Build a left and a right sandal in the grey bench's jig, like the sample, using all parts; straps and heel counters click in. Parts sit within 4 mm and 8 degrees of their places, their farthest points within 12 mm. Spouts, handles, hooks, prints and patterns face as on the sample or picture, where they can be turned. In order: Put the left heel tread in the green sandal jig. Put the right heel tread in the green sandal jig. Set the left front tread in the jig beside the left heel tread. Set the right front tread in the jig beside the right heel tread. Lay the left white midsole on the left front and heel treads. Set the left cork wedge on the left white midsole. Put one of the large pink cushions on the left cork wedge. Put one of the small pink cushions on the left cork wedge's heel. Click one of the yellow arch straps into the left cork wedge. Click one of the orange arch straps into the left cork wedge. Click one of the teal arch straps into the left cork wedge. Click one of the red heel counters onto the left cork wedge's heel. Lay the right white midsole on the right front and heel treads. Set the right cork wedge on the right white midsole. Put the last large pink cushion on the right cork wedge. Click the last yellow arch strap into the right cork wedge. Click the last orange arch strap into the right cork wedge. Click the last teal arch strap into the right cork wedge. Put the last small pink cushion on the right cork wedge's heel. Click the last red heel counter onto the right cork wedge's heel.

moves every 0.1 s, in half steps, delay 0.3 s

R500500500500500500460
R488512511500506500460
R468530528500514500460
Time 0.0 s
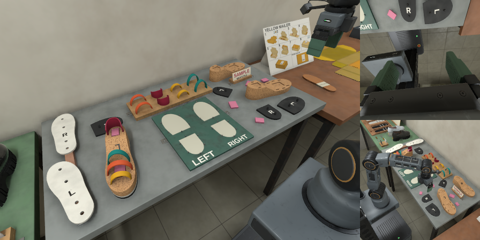C541 R609569405500600500580499560094e599517320

R450546546500520500460
R439556556500524500460
R434562560500526500460
R432564564500528500460
R432562564500528500500
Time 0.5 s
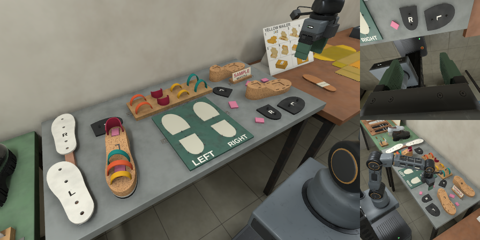C541 R601576411501600500586499551068e598518325

R433562561501528502500
R433562561501528502500
R432562564503528500500
R432562564502528499500
R432564564500528500500
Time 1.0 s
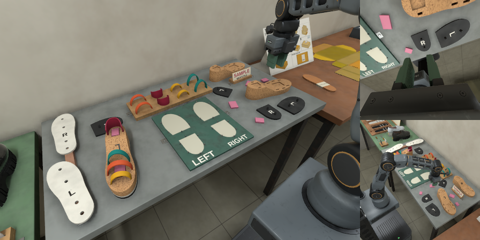C541 R583592427500600500596500528024e594523344

R434564562501528502500
R434562562501528502500
R433562561501528502500
R433564561500528500500
R441560555502524499500
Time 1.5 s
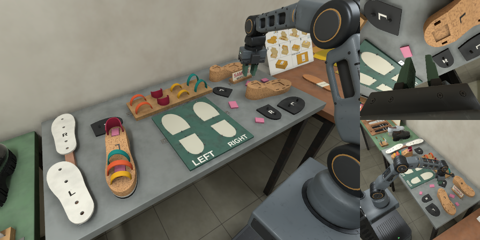C541 R565609443501600500600499502023e586536362

R452552547503520500500
R469534529501512502500
R488516514501506502500
hold
hold
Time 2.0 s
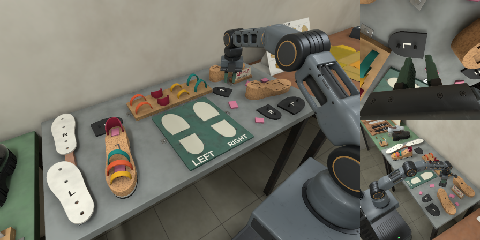C541 R549624457501600500598499481023e577557377

R500502500
R498518501
R496534501
R496544501
R498544501
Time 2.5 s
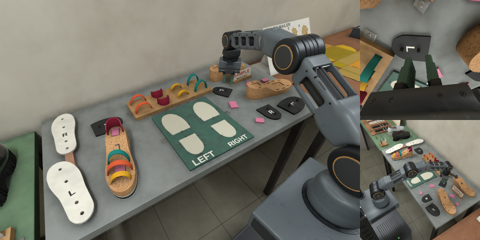C541 R549625457500600500598500480023e576560379

R498542501
R500536500
R500520500500498500500
hold
hold
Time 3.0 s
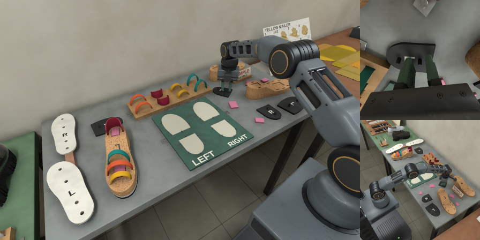C541 R548637458500600500598500480023e575564381

R500500500500500500476
hold
hold
hold
hold
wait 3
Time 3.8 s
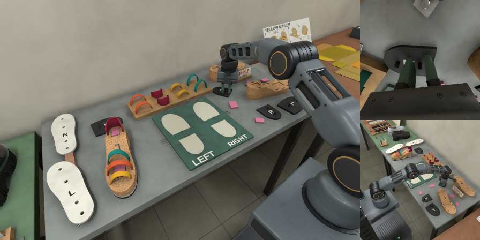C541 R548638458500600500598500481016e575565381

hold
hold
R495468494500494500500
R489438481500484500500
R473440455500462500500
R459466433498442501500
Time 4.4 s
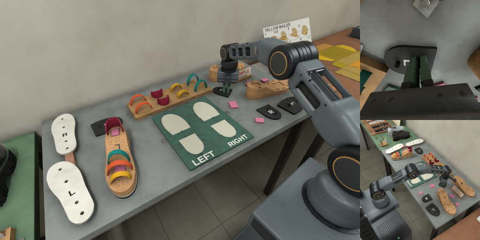C541 R548638458500600500598500481006e575565381

R454484422498432501500
R454490420500432500500
R454494420500432500500
R453498421500430500500
R454498422500430500500
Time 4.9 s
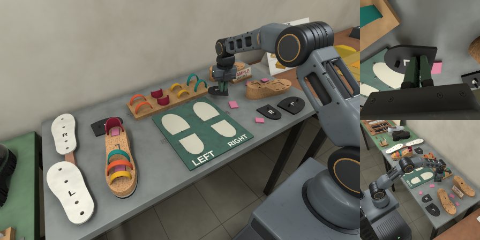C541 R539627443500600500597500525006e573550371

R453500421499430498500
R452500419497430500500
R453500421498430501500
R454498422500432500500
R454498420500430500500
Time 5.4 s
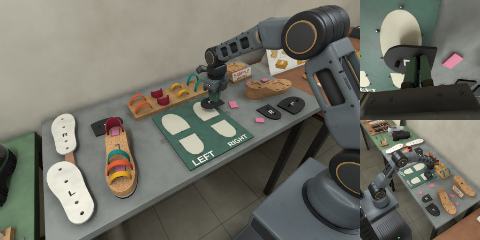C541 R526627419501600500557499582006e568538357

R454500422500430500500
R454500422500430500500
R453500421500432500500
R453500421498432501500
R454504422497430500500
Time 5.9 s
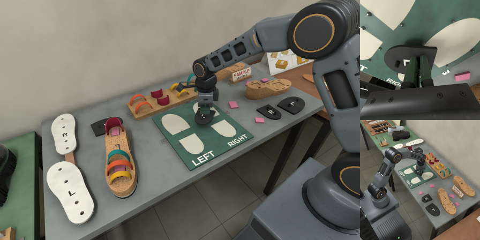C541 R514627398501600501496499600006e565533346

R455506424500432500500
R460506435500442500500
R469506446500454500500
R483504470498474501500
hold
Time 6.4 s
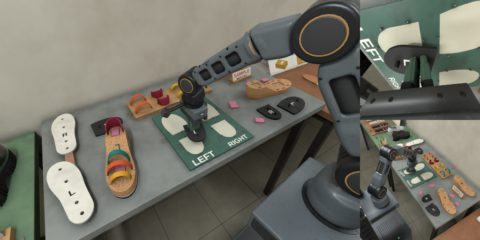C541 R503628379500600501443499582006e561531339

hold
R501500502500500500500
R500502500
R500508500500496500500
R500516500499494498500
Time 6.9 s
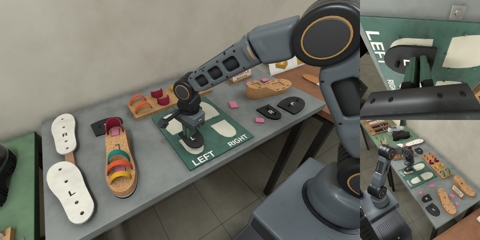C541 R500628373500600501430499571006e560531336

R500522500499494498500
R500522500
R500524500
R500522500
R500514500
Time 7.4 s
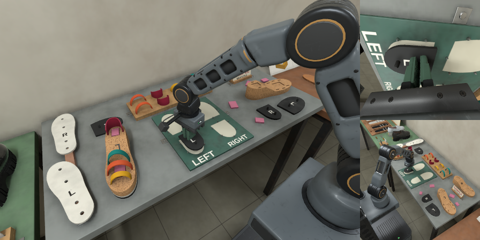C541 R500632373501600500427500569006e558532337

hold
hold
R500500500500500500512
hold
hold
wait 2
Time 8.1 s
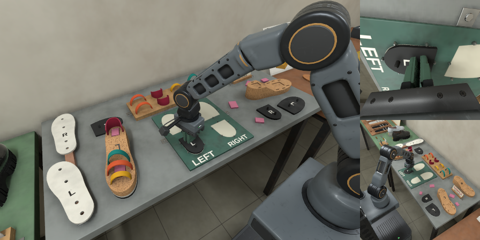C541 R500636373500600501427500569006e557534338

hold
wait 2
R507482503500500500505
R519464506
R550464518500502500500
R579478532
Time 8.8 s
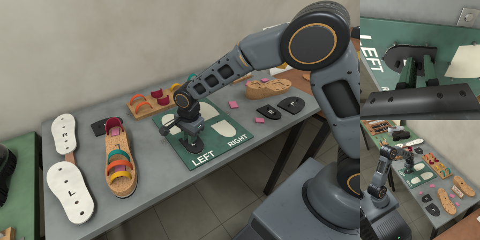C541 R500636373501600501427500569018e557534338

R596492537500502500500
R600498536
R600500536502502499500
R600500536
R601500538
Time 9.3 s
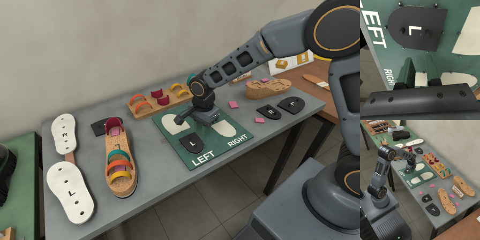C541 R515629379500600501428500569023e567527337

R598500538500502500500
R598500538
R600500539
R601500538500504497500
R598500538500506497500
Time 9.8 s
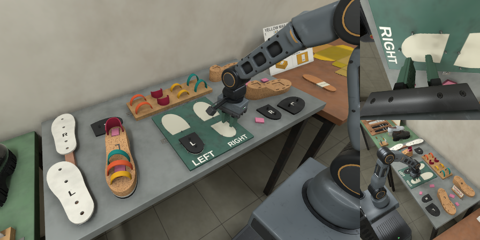C541 R541629389500600501429499570023e579523338

R598500538
R600500539
R600500539
R598500538
R582500532
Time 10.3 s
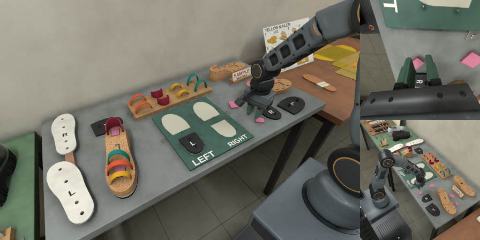C541 R570629401501600501431500573023e590523341

R565500525
R536500516
R512500506
hold
R500500500
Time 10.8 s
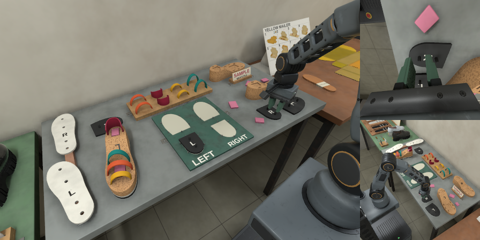C541 R591629409501600501431500573023e595524345

R500502500
R500518500
R500536500
R498544501
R499538498
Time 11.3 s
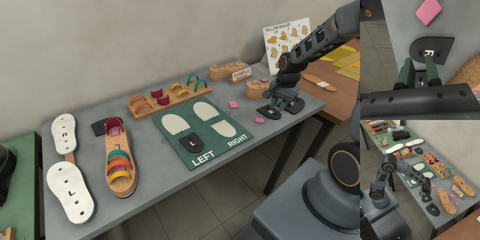C541 R592631409501600501431500573023e596524346

R499522498
R500508500
hold
R500500500501502502477
hold
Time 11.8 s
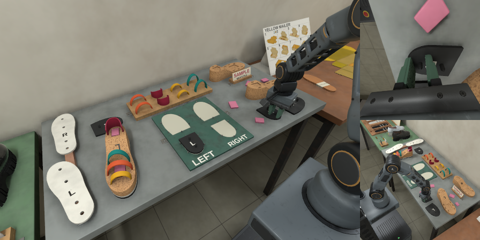C541 R592639409501600501431500573023e595527351

R500498500500500500500
hold
hold
hold
hold
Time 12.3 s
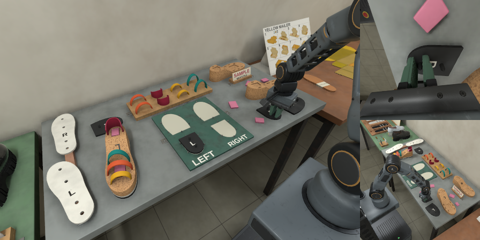C541 R592638409501600501432500573009e596527351

hold
R488482494
R471464487
R441460473
R414468463
R398476455500498500500
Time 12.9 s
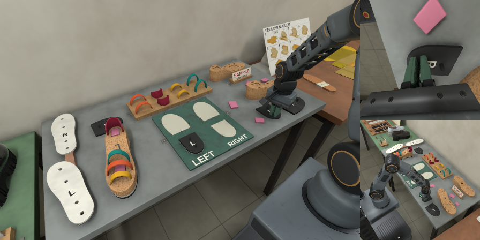C541 R589635408501600501432500573006e595525348

R397482453
R397488453
R397492453
R396500452
R400508454498498501500
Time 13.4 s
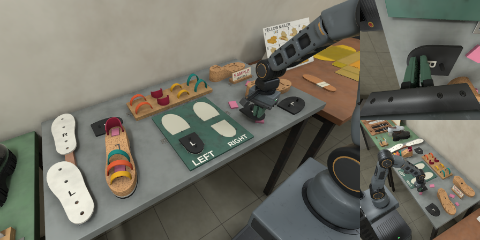C541 R564629396502600502431500572006e587522338

R410512461
R431510469
R461506484
R486502495
hold
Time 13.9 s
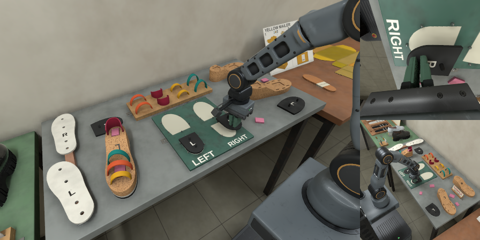C541 R542630386502600501430500572006e580522336

hold
R500500500
R500502500
R500510500501498502500
R500520500501494502500
R500526500
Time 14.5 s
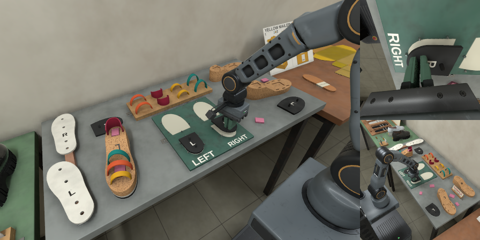C541 R539630384501600501430500572006e578523336

R500526500
R500516500
hold
hold
R500502500500500500512
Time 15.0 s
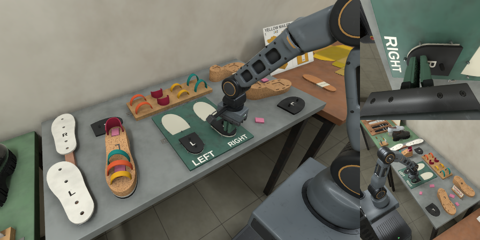C541 R539635384500600502428499570006e576524338

hold
hold
hold
hold
hold
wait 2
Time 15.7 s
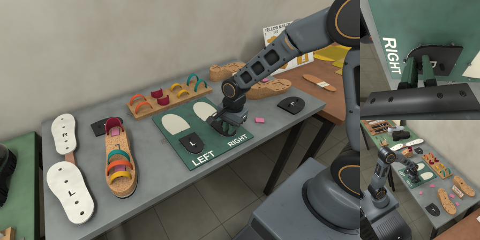C541 R539636384500600501428499570018e576525339

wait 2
R508480504500500500505
R523462511
R554464527500504500500
R584480541499506498500
R598490550499508498500
R603496551500508500500
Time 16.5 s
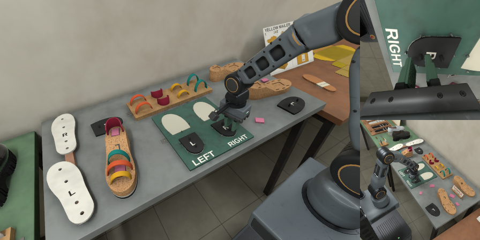C541 R542631386500600502429499570023e579523337

R603500551502506499500
R605502553502506499500
R602502552499508498500
R601500551499508498500
R603500551502506499500
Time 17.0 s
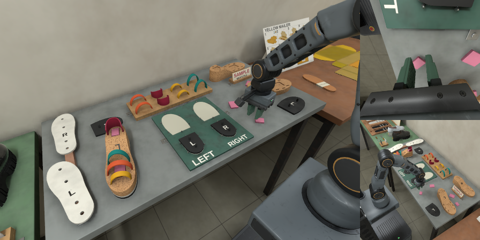C541 R568629400500600502433499574023e588522339

R603502551502506499500
R602502552499510498500
R602502552499510498500
R589500545500506500500
R569500534
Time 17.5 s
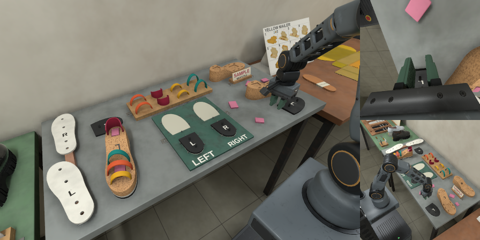C541 R595629414501600501438500579023e596525347

R537502520
R513502508
hold
hold
R498518501
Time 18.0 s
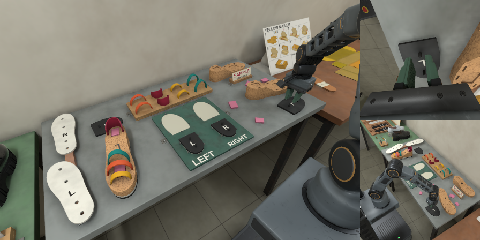C541 R612630423501600501442500581023e604530355

R498536501
R500542500
R502538499
R502522499
R500508500
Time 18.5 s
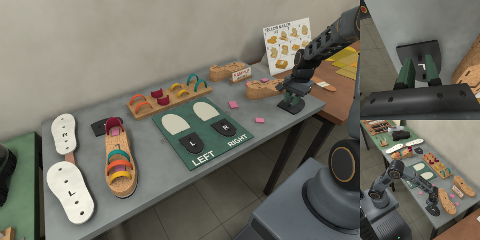C541 R612634423501600501442500581023e604531357

hold
R499500498502500499476
hold
R500500500500500500500
hold
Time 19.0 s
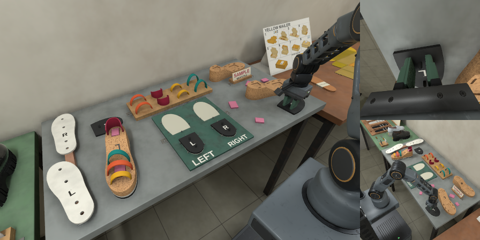C541 R612638423501600501442500581023e604533359

hold
hold
hold
hold
hold
